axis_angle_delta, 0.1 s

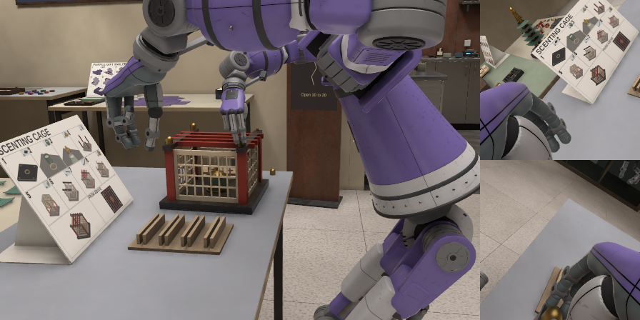R 329 -164 208, -10 4 -99, 0 100 4, 10, tips 17 33 124, 26 59 125, 7 57 125, -10 43 56. L 396 381 321, 0 0 -100, -91 42 0, 24, tips 15 -27 125, 24 -66 125, 6 -66 125, -10 -40 66. Base. Camera 109 1093 481, 17 -95 -25, -99 -17 -2

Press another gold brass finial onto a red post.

right position: -0.1 0.0 0.1; rotation: -0.39 0.86 0.32 0.3; gripper: 0.0; thumb: 0.1 2.5 -1.0; index: -0.4 -1.3 -0.5; middle: -0.1 -1.2 -0.6; ring: 0.0 0.0 0.0
left position: 0.0 0.0 0.1; thumb: 0.0 0.0 0.0; ring: 0.0 0.0 0.0
base: 0.0 0.0 0.0
